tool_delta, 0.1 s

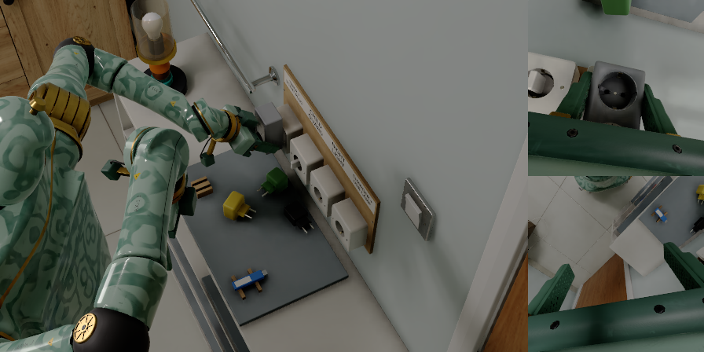R -173 1193 732, 0 100 0, 13 0 99, 110. L -27 1540 1189, 63 71 31, -44 0 90, 55. Base. Camera 2507, -2 82 58, 100 2 0

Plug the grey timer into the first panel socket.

R501500500 L502500498500500500518 B500500500
